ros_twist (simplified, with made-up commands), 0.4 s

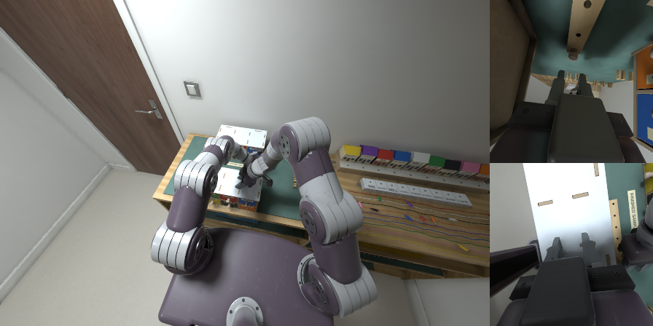R 392 120 176, -1 51 -86, 100 0 -1, 40. L 543 19 78, 1 -71 -70, 100 0 1, 27. Base. Camera 12 16 869, 58 12 -81, 20 -98 0

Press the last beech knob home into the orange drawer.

right_twist: {linear: {x: 0.000, y: 0.000, z: 0.000}, angular: {x: 0.00, y: 0.00, z: 0.00}}
right_gripper: {position: 0.040}
left_twist: {linear: {x: -0.006, y: 0.006, z: -0.064}, angular: {x: 0.00, y: 0.00, z: 0.00}}
left_gripper: {position: 0.027}
cmd_vel: {linear: {x: 0.000, y: 0.000}, angular: {z: 0.000}}
